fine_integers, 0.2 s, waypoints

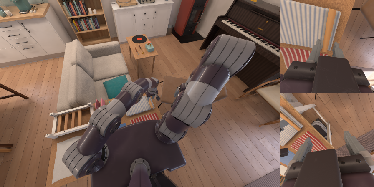R 245 -422 251, 0 1 -100, -48 -88 0, 94. L 377 -235 96, -1 2 -100, 0 -100 -2, 36. Base. Camera 7 -25 859, 50 -16 -85, -30 -95 0
24539,-42247,25108,-30383,7734,94,9400,37702,-23544,9596,-31250,27,184,3589,0,0,0

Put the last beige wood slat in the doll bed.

24542,-42229,25110,-30377,7733,101,9400,37700,-23589,7991,-31345,28,139,3589,9,-8,0
